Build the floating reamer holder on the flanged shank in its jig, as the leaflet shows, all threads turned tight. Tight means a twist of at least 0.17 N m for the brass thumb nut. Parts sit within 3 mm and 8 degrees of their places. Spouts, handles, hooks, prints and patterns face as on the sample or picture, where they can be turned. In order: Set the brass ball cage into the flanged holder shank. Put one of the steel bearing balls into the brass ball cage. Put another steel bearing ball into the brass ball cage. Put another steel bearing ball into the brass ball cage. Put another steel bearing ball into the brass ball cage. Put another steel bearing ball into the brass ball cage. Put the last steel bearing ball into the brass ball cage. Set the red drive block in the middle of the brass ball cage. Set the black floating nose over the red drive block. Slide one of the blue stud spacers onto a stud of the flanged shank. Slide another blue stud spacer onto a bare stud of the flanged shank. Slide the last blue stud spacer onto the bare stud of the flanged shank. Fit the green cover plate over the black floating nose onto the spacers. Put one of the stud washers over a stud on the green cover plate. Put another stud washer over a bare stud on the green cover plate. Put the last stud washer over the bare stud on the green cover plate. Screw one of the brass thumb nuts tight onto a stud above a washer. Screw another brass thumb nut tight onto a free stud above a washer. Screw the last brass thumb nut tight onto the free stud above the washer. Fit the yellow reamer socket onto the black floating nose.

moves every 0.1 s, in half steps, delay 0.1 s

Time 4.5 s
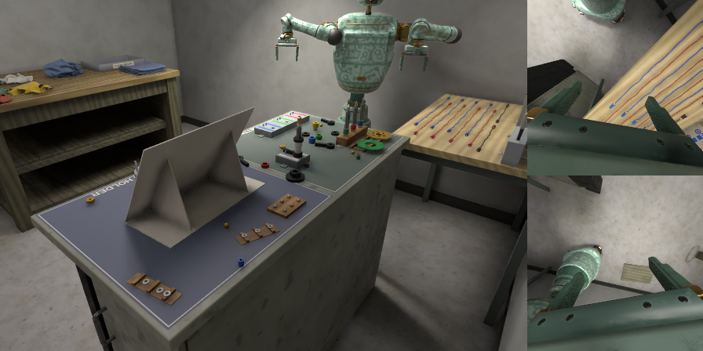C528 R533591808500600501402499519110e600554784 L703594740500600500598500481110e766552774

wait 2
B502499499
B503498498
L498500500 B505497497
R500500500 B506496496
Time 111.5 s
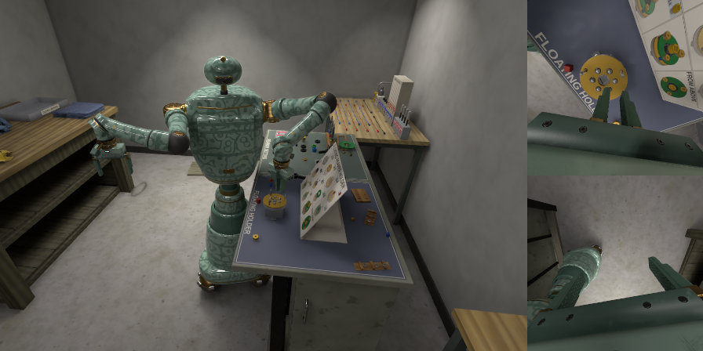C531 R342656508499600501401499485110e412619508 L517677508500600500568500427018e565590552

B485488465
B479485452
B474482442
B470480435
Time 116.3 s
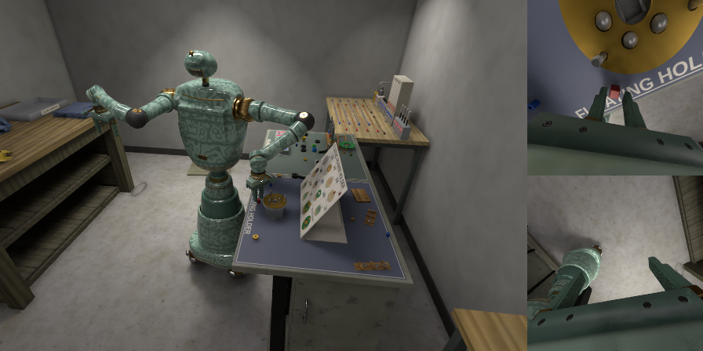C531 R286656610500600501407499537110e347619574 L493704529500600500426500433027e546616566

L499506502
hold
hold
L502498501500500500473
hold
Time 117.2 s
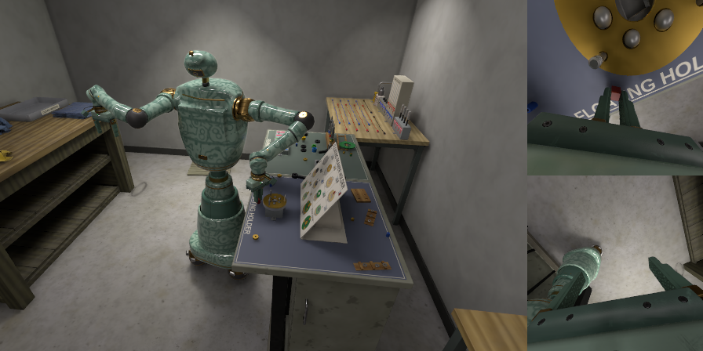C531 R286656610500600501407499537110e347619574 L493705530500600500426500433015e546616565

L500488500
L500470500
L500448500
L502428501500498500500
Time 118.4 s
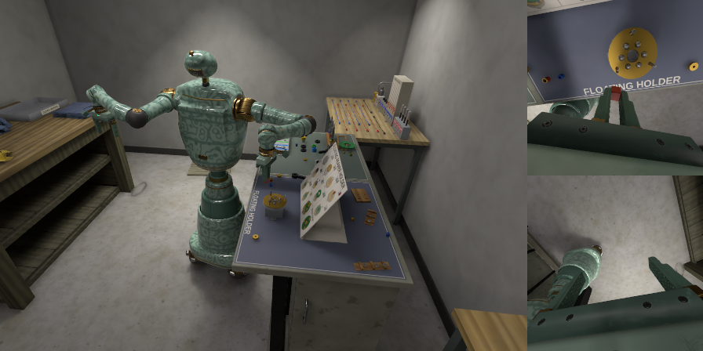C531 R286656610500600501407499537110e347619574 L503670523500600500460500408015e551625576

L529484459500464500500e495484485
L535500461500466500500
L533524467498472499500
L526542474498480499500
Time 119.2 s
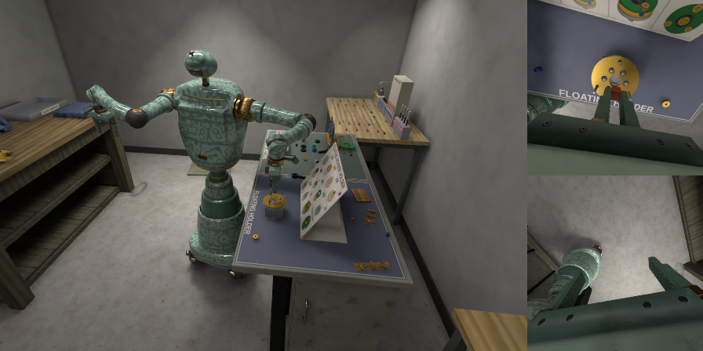C531 R286656610500600501407499537110e347619574 L512677512500600500488500401015e550622574

hold
L500512500500498500500
L503526499
L503536499
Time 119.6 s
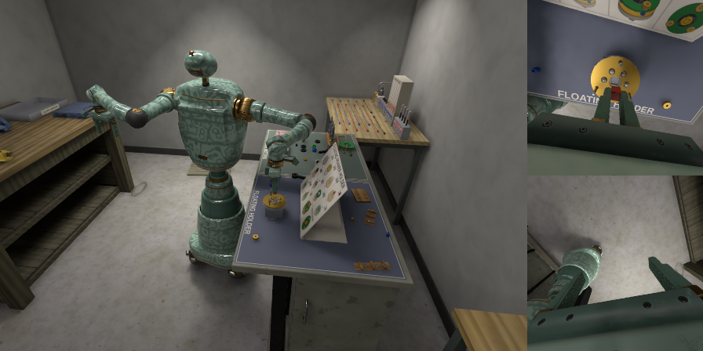C531 R286656610500600501407499537110e347619574 L512680512500600500489500401015e550622574

L502540501
L501534503
L499522502
L500514500
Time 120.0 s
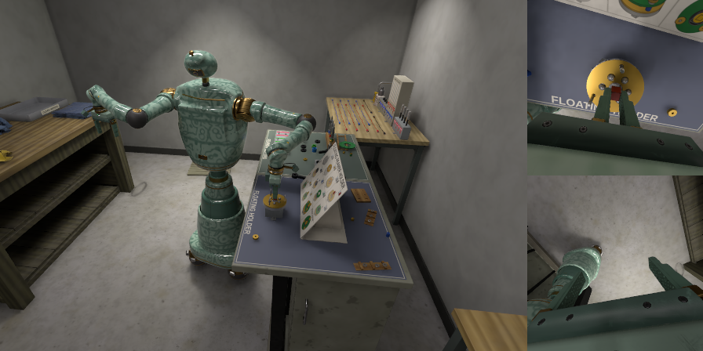C531 R286656610500600501407499537110e347619574 L512687512500600500489500401015e550622573

L500512500
L500512500
L499510502
hold
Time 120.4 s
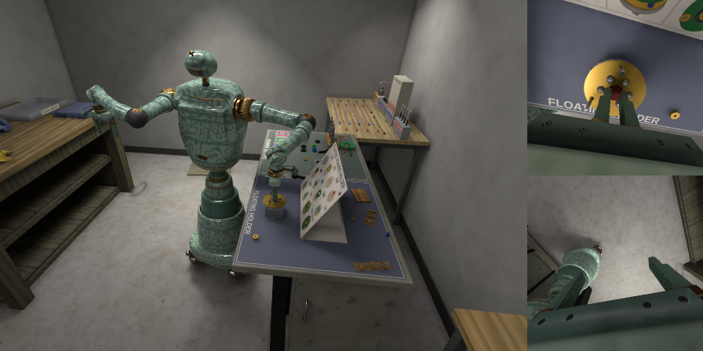C531 R286656610500600501407499537110e347619574 L512690512500600500489500401015e550622573

hold
L500500500
hold
L500500500500500500510
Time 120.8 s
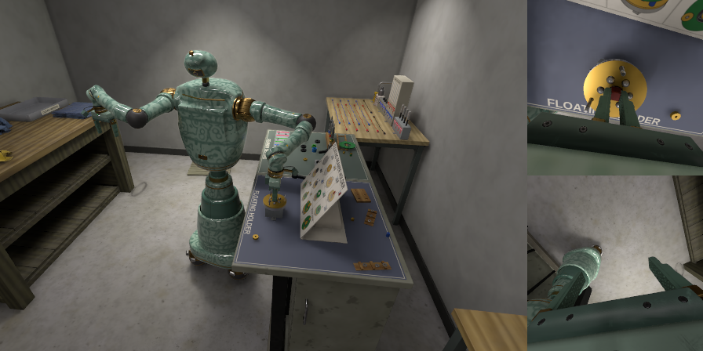C531 R286656610500600501407499537110e347619574 L512690512500600500489500401015e550622573

L502500501500500500506
L502498501
L502494501
L500480500500500500510
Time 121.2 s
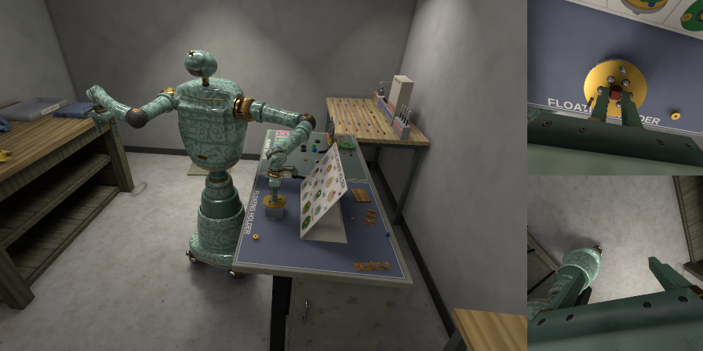C531 R286656610500600501407499537110e347619574 L512690512500600500489500401021e550622573

L499458502
L499440502500500500523
L500432500
L500430500
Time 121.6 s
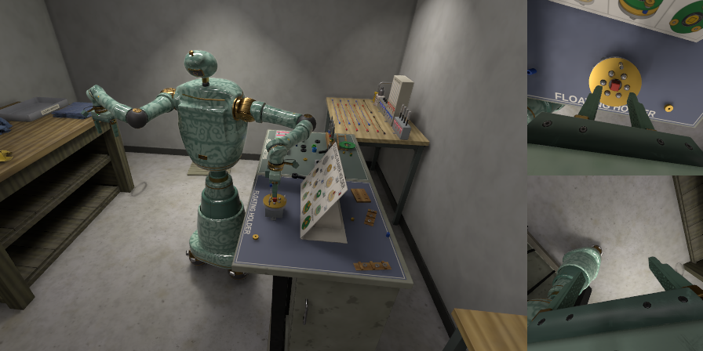C531 R286656610500600501407499537110e347619574 L512678512500600500489500401044e550623574

L500444500
L500466500
L500484500
hold
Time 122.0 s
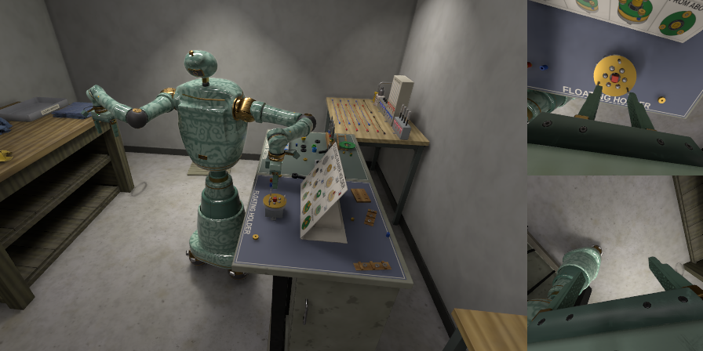C531 R286656610500600501407499537110e347619574 L512670512500600500489500401044e550622574

hold
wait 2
L497498501500502500500
L492494502500504500500
L486490500500508500500
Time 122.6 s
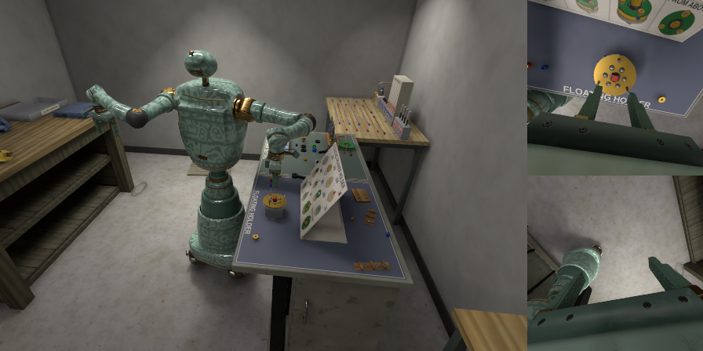C531 R286656610500600501407499537110e347619574 L511669512500600500488500401044e550621573

L479486499500512500500
L477482499498516499500
L474478500498518499500
L473474501498520499500
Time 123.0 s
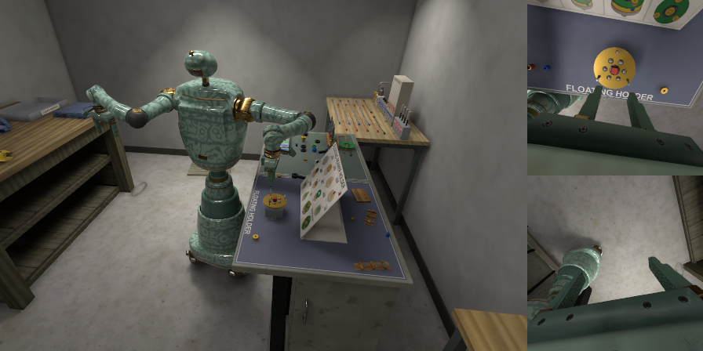C531 R286656610500600501407499537110e347619574 L507665512501600499476499403044e549618570

L473470504498520496500
Re498500499 L477466506496522495500e494470491
L482464510497524493500e492462495
L487460513498522492500e496458500
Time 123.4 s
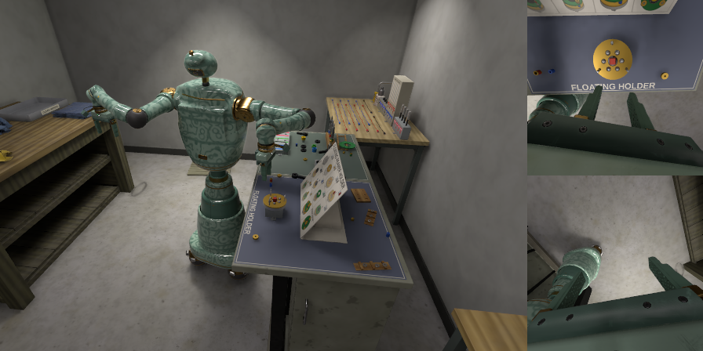C531 R286656610500600501407499537110e347619574 L501659513504600496460499408044e548611568

L494458517498520492500e497456505
L501458520498520492500e499452513
L511458524499518490500e500452519
L519460529501514491500e503454528
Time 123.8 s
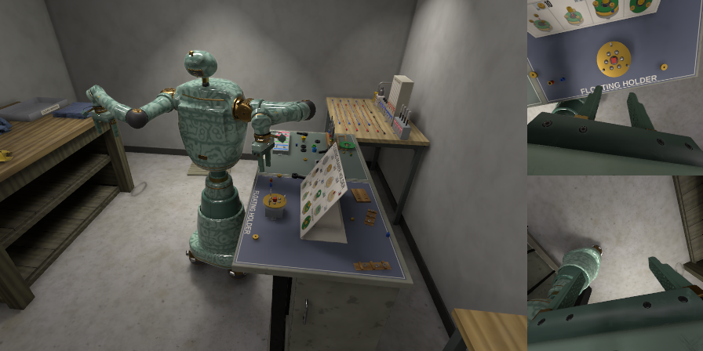C531 R286656610500600501407499537110e347619574 L502650517511599494447501415044e547602571

L524462532501510491500e507456538
L528464537500508493500e506464542
L532468542502506494500e510468551
L536474544e509474556
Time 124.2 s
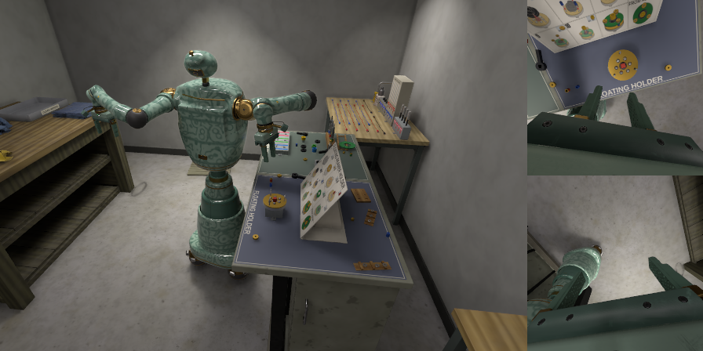C531 R286656610500600501407499537110e347619574 L507643524515599493442504418044e549595577

L536480547503500499500e511484560
L533486548504500500500e513492561
L531492548505498503500e511498557
L524498547506498506500e511506557
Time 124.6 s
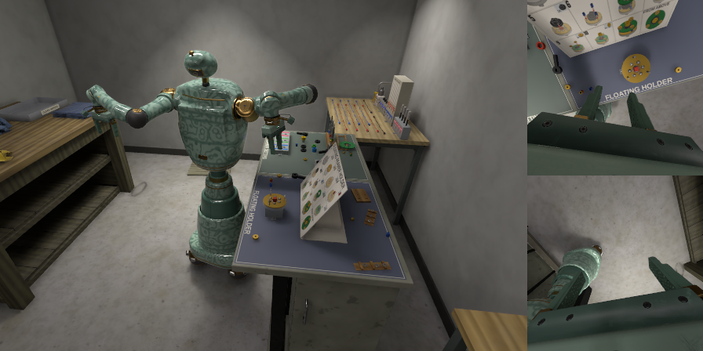C531 R286656610500600501407500537110e347619574 L515639535515599496442505419044e552592594

L520500546505498508500e510512554
L515504543503498509500e508516550
L511506538503498509500e507518545
L507508533503498509500e507520540
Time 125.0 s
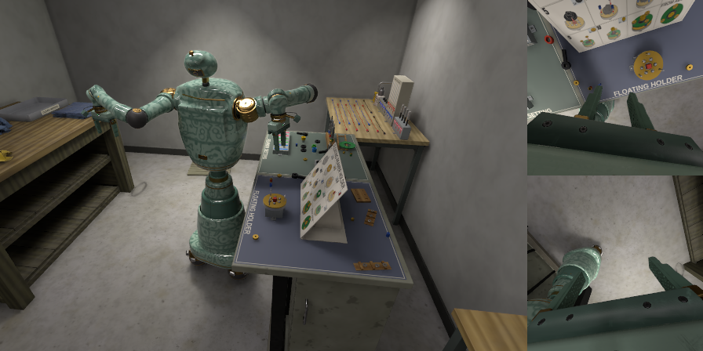C531 R286656610500600501407500537110e347619574 L518640545508600498443503418044e554595605

L506508528503498509500e505518532
L502508523502500508500e503516525
L501508517500500507500e501514520
L500504512501500506500e501510513
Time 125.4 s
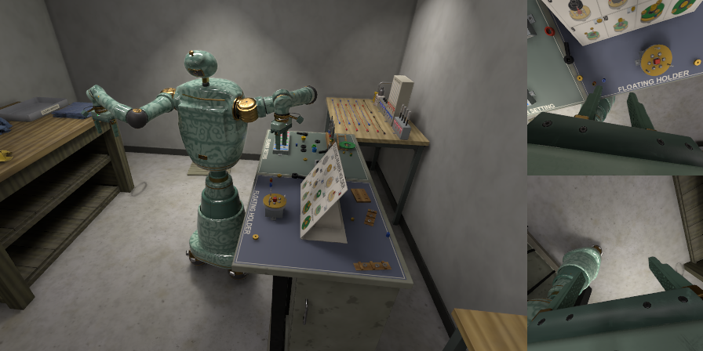C531 R286656610500600501407499537110e347619574 L519642550501600499443500418044e555599611

hold
L501500503
hold
hold
L509504508500496500500
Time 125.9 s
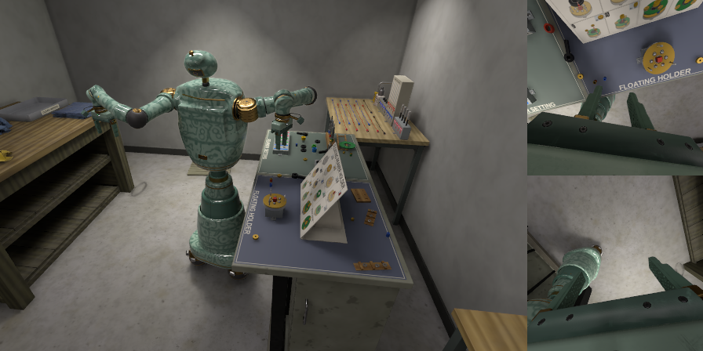C531 R286656610500600501407499537110e347619574 L519643550500600500443500418044e555600612

L523508520500490500500
L543512533500484500500
L561516546500476500500e487514575
L575516553500470500500e482520583
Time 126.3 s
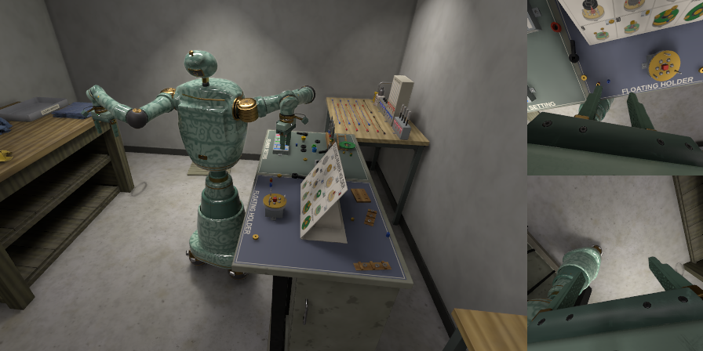C531 R286656610500600501407499537110e347619574 L528646557500600500453500411044e553601624

L583514552501466498500e478516579
L586502548501464498500e476506566
L588490545501464498500
L592478543501464498500
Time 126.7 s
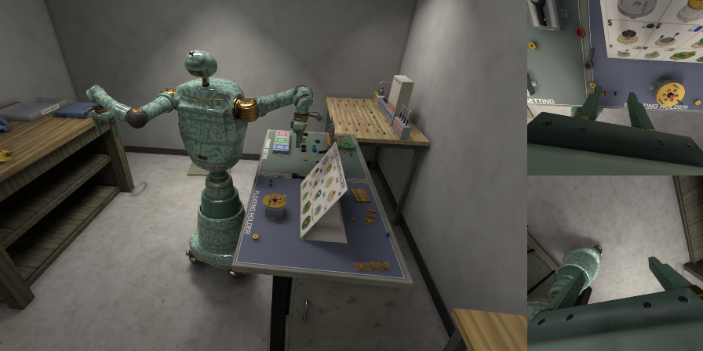C531 R286656610500600501407499537110e347619574 L546646567499600500478500402044e548603639

L594472542501462498500e483492530
L590476541501464498500e494514517
L588484540501464498500e500524507
L585498538499464497500e502526504
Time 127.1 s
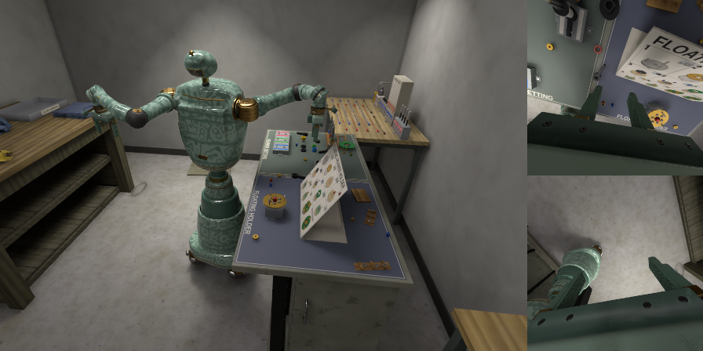C531 R286656610500600501407500537110e347619574 L566642576499600500506500400044e546605643

L580512535499462497500e502526504
L573526531501462498500
L569538526501464498500
L564550522501464498500
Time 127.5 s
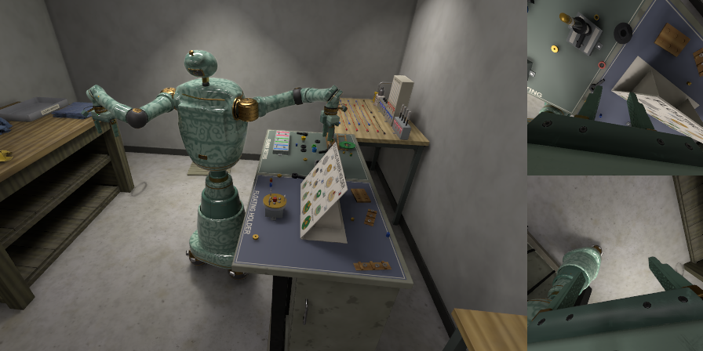C531 R286656610500600501407500537110e347619574 L582648583499600500533500406044e547611643

L559562519501464498500
L555572514499464497500e510554485
L551578509499462497500e505564484
L548586507501462498500e507560478
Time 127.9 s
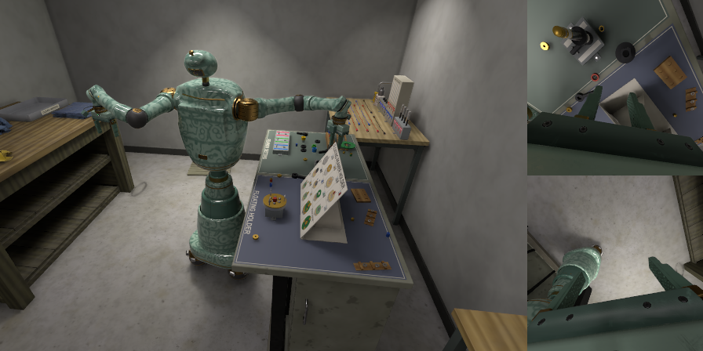C531 R286656610500600501407500537110e347619574 L594663587499600500558501419044e548622641

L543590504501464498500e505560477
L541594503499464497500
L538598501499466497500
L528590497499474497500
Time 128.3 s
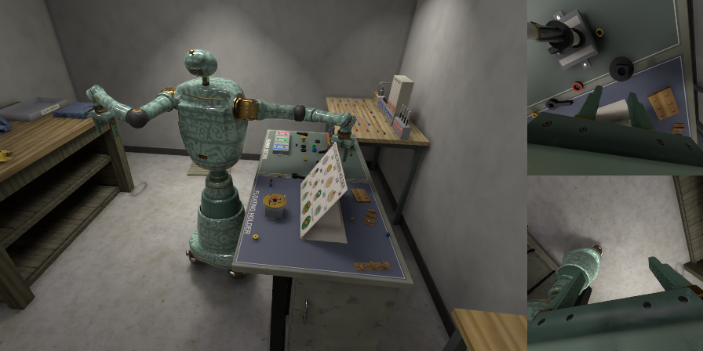C531 R286656610500600501407500537110e348619574 L603684588498600500578501437044e549634635

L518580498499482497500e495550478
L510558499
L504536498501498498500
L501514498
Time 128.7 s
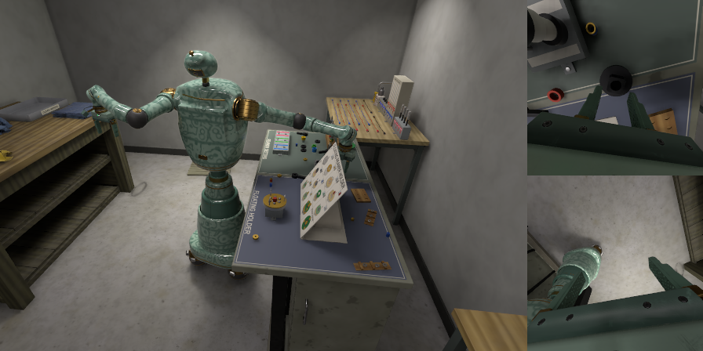C531 R286656610500600501407499537110e347619574 L606698588499600500583501444044e548642632

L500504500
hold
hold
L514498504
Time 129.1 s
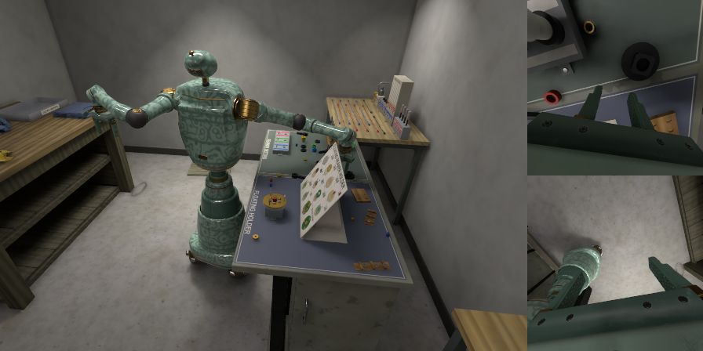C531 R286656610500600501407499537110e347619574 L606698588499600500583501444044e548642631

L528498511498500499500
L545498515498502499500
L555500521
L548500517501502498500
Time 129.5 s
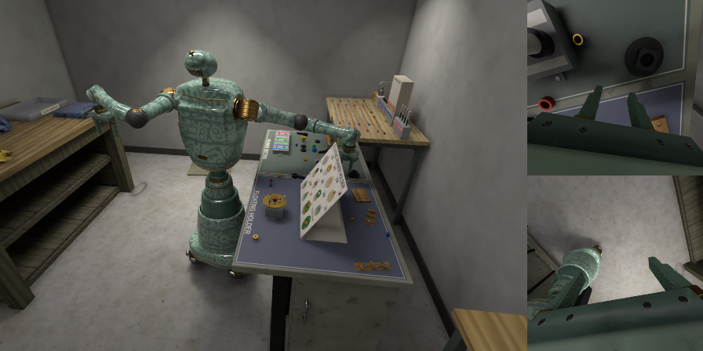C531 R286656610500600501407499537110e347619574 L615698591499600499582500443044e551641625

L533500512501502498500
L516500508
hold
hold
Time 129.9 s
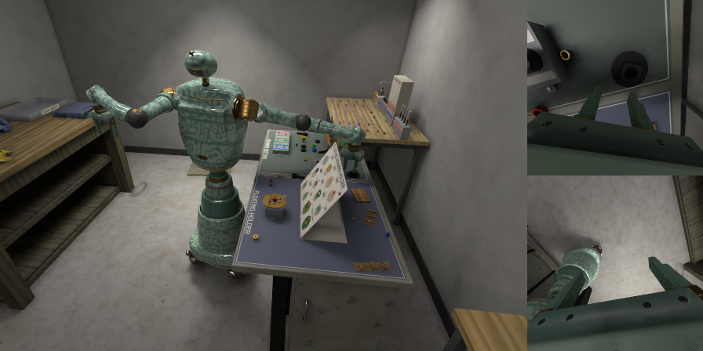C531 R286656610500600501407499537110e347619574 L619699593500600500582500442044e552639621

hold
B499502500
B495508500
B490516500
